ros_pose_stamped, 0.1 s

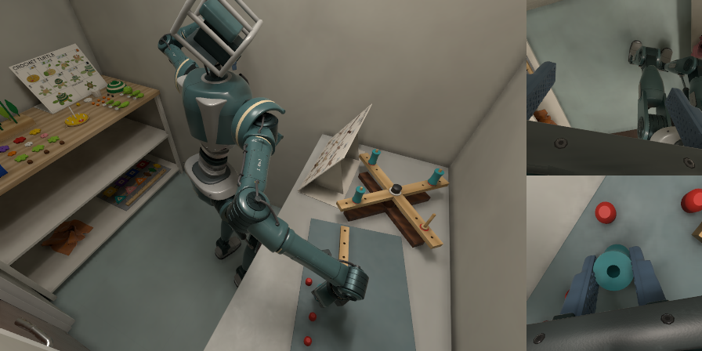R -35 -628 55, 3 32 -95, 100 -7 1, 31. L 284 362 351, 1 0 -100, -1 -100 0, 110. Base. Camera -358 -762 865, 43 56 -71, 79 -61 0
right_pose: {position: {x: -0.0345, y: -0.6281, z: 0.0547}, orientation: {x: -0.722, y: -0.672, z: -0.123, w: 0.106}}
right_gripper: {position: 0.0309}
left_pose: {position: {x: 0.2842, y: 0.3623, z: 0.3508}, orientation: {x: -1.000, y: 0.004, z: -0.004, w: 0.002}}
left_gripper: {position: 0.1100}
base: {forward: 0.0000, left: 0.0000, turn_left: 0.000}

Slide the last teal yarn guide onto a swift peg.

right_pose: {position: {x: -0.0317, y: -0.6283, z: 0.0637}, orientation: {x: -0.725, y: -0.669, z: -0.123, w: 0.106}}
right_gripper: {position: 0.0249}
base: {forward: 0.0000, left: 0.0001, turn_left: 0.000}
